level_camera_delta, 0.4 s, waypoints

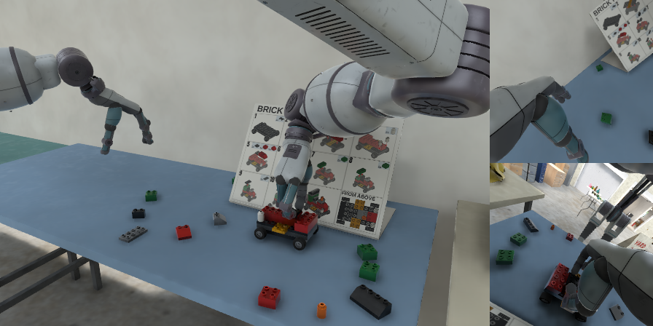R 108 383 780, 1 100 -1, -50 -1 -87, 14, tips 25 34 134, 26 80 136, 8 56 78. L -345 283 1049, -1 100 0, -64 -1 -77, 119, tips 21 14 152, 30 -130 154, 6 -130 154. Base. Camera 447, 0 31 95, 100 1 0

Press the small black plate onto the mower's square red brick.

R500501500500500500503t500497500i500502500m500500500 L500500500t500500500 B500500500
